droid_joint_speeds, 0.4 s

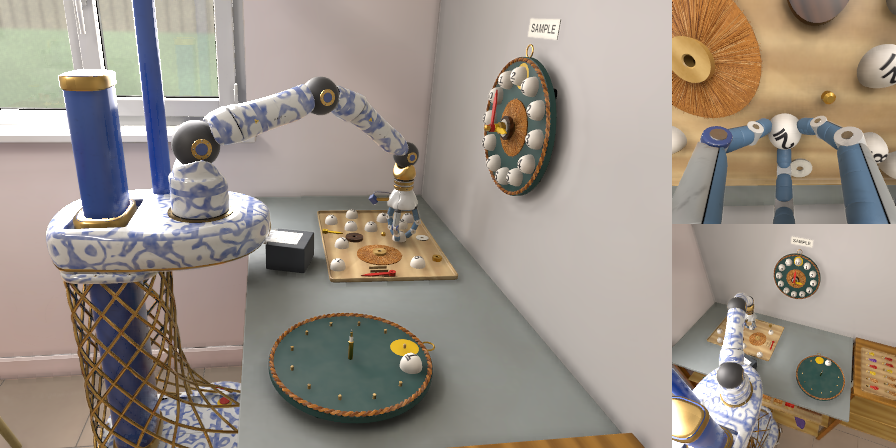R joints -21 67 -4 63 4 50 -42, 626 198 32, 1 0 -100, 52 86 1, 32, tips 0 -24 146, 22 13 146, -20 12 146. Torso joints 581. Base. Camera 241 -1224 660, 12 92 -38, 99 -12 3

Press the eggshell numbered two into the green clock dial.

[0.18, -0.37, -0.07, 0.50, 0.08, -0.11, -0.22, 0.88, 0.000, 0.002, -0.003, -0.002, -0.003, -0.003, 0.003, -0.001, -0.002, -0.001, 0.000, 0.000, 0.000]
